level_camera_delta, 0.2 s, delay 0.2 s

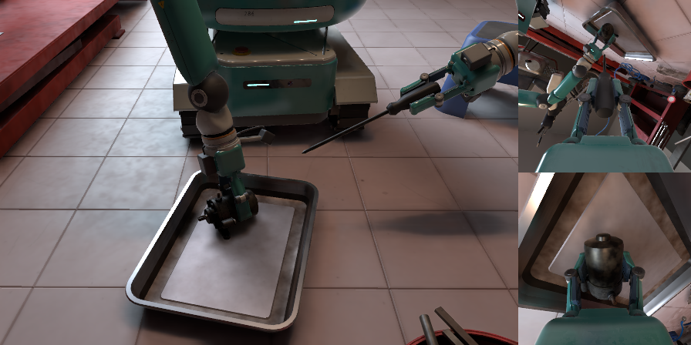R -45 533 624, 19 96 -20, 47 -27 -84, 53. L 271 320 667, -89 43 -15, 33 38 -86, 22. Camera 566, 0 58 81, 100 0 0

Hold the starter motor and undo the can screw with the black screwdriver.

R500500499500500500515 L500500500500500500478
